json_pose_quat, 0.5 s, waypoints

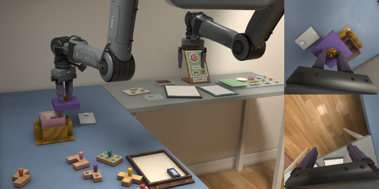R 531 -64 236, 0 0 -100, 0 100 0, 94. L 345 489 143, 0 0 -100, -81 59 0, 37. Base. Camera -984 275 561, 95 -7 -29, -7 -100 2
{"right": {"position": [0.531, -0.064, 0.236], "rotation": [0.000, 0.000, -1.000, 0.000], "gripper": 0.094}, "left": {"position": [0.345, 0.489, 0.143], "rotation": [0.000, -0.455, 0.890, -0.002], "gripper": 0.037}, "base": [0.000, 0.000, 0.000]}

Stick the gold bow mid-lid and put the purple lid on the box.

{"left": {"position": [0.298, 0.536, 0.136], "rotation": [-0.001, -0.462, 0.887, 0.002], "gripper": 0.034}}
